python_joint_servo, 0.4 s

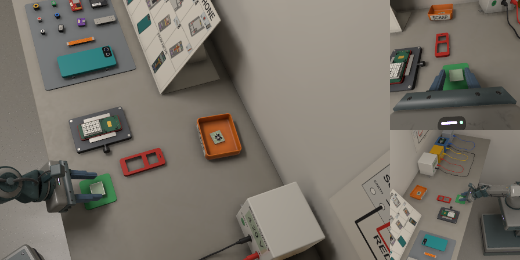R joints -81 40 -82 144 -34 -21 -105, 508 5 37, 72 -26 -64, -34 -94 0, 47. Torso joints 413. Base. Camera 422 -360 975, 36 32 -88, 77 -63 9
arm.servo_j([-1.412, 0.698, -1.429, 2.507, -0.587, -0.358, -1.833])
arm.gripper.move(0.047)
torso.move(0.413)
base.move(0.000, 0.000, 0.000)

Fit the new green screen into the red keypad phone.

arm.servo_j([-1.360, 0.724, -1.396, 2.511, -0.589, -0.421, -1.846])
